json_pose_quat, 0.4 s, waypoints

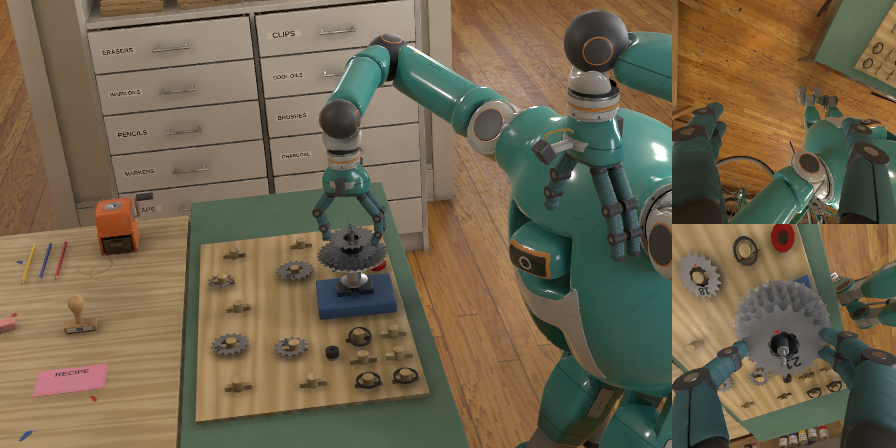R 339 -327 162, -1 2 -100, -76 65 2, 79, tips 0 -49 146, 12 47 147, -12 47 147. L 302 320 470, 0 0 -100, 0 -100 0, 126, tips 0 75 145, 12 -74 147, -12 -74 147. Base. Camera 1024 1226 1092, -34 -81 -47, -90 42 -7
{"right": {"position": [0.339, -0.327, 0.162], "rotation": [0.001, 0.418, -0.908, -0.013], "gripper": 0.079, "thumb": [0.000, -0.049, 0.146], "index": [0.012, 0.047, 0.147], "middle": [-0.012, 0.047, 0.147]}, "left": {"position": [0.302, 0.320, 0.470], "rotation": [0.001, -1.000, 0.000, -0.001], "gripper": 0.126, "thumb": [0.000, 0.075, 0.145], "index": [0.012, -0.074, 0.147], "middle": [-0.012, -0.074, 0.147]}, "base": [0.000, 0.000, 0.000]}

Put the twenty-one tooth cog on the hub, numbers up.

{"right": {"position": [0.341, -0.329, 0.161], "rotation": [0.000, 0.418, -0.908, -0.011], "gripper": 0.064, "thumb": [0.000, -0.040, 0.146], "index": [0.012, 0.041, 0.147], "middle": [-0.012, 0.041, 0.147]}}
